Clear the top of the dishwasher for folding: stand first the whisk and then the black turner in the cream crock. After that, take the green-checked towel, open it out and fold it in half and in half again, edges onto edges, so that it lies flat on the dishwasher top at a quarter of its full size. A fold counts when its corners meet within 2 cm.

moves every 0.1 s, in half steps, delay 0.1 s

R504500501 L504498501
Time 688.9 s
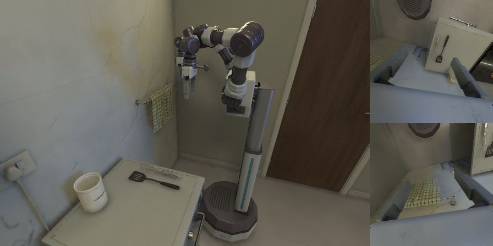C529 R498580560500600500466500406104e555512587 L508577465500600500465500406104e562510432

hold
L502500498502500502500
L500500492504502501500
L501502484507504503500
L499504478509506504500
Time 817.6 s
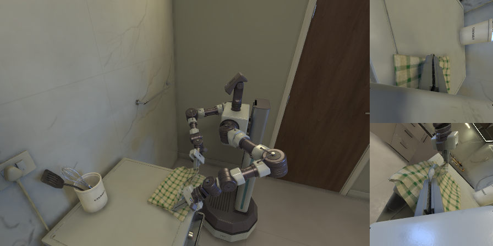C529 R517694443485517403442419495004e517659572 L483696385417555492451435558002e601633397

R521518492508488531500 L520520490506500509500
R521518492508490529500 L520518490504500509500
R517514494507492525500 L519516494504500507500
R514510497504494518500 L514510497503500505500
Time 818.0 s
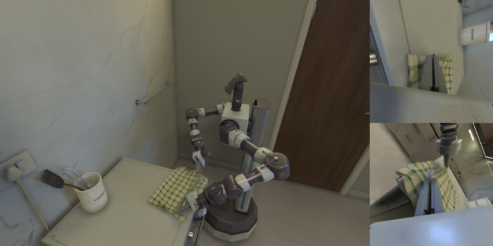C529 R520698441489520403461409486004e517657568 L487701383414551494455430556002e606639398

R508504498502496510500 L508504498
hold
hold
hold
hold
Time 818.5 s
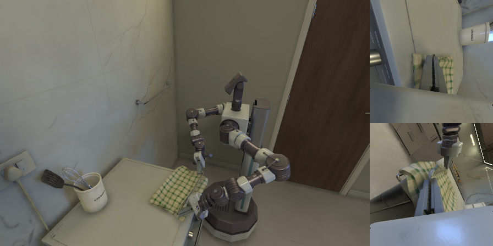C529 R522699441490521403467407483004e517656567 L488702382413549494456429555002e608642399

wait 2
L502498502500500502500
R504496499 L500496500
R505494497500498502500 L500494498500502502500
R507494493499496504500e501506496 L499492496501502504500
R508494488499496506500e503516493 L499494494
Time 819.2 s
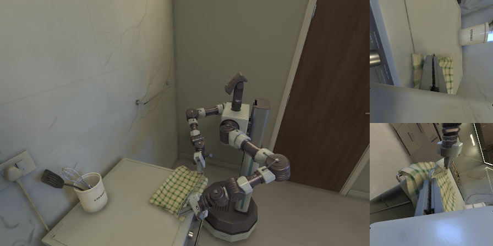C529 R522699440490521403467407483004e517656566 L488702382413549495457429555002e608642399

R510498488501496506500e504524491 L501498494503500504500
R512504489501496506500e505524493 L501500496503500504500
R509504494e504518497 L504502497
R505500497500498502500e503512493 L504500497500500502500
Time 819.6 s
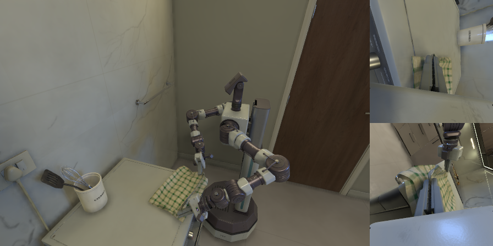C529 R523699438492521403471406482004e518660566 L487702381412547496459427554002e608643399

Re501502496
L502498500
hold
hold
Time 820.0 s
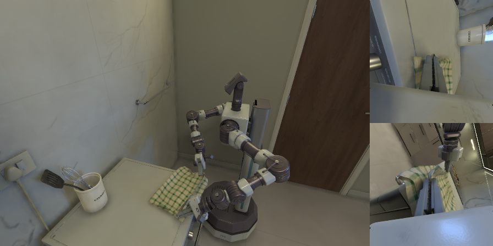C529 R523699437493521403472406482004e518661566 L487702380411546496459427554002e608644399

hold
hold
hold
L501498504
hold
L502498502
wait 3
R502500502500500500516 L502498502500500500516
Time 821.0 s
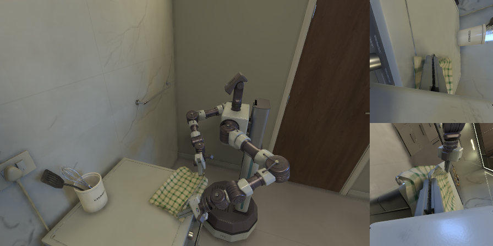C529 R523699437493521402472406482004e518661566 L487702380411546496459426554002e608644399

hold
hold
hold
hold
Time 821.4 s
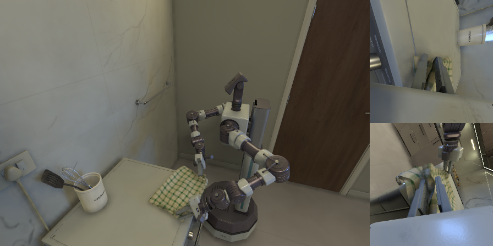C529 R523700437493521403472406482020e518662566 L487702380412546496459427554018e608644399

hold
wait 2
R503496504 L504496501
R504496507 L506494501
R504496518 L513494501
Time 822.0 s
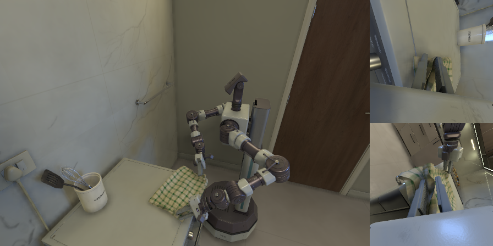C529 R524699437493521403472406482020e518661566 L488702380412546496459426554018e608644399

R504496530e495486517 L523492503
R504496540e494480522 L531490504
R505496544e495478524 L535488503
R505494542502502498500e495474526 L533488501498502498500
